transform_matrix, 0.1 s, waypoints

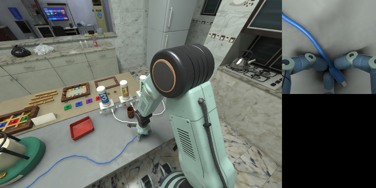R 316 36 -1, 0 -1 -100, 52 -85 0, 15, tips 0 -11 132, 15 9 132, -16 9 132. Base. Camera 50 175 678, 66 -31 -68, -42 -91 0
matrix: 0.854 0.520 -0.003 0.316 0.520 -0.854 -0.005 0.036 -0.005 0.003 -1.000 -0.001; gripper: 0.015; thumb: 0.000 -0.011 0.132; index: 0.015 0.009 0.132; middle: -0.016 0.009 0.132
base: 0.000 0.000 0.000

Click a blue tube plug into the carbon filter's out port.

matrix: 0.854 0.520 -0.004 0.315 0.520 -0.854 -0.005 0.035 -0.007 0.002 -1.000 -0.003; gripper: 0.013; thumb: 0.000 -0.006 0.133
base: 0.001 0.000 -0.001
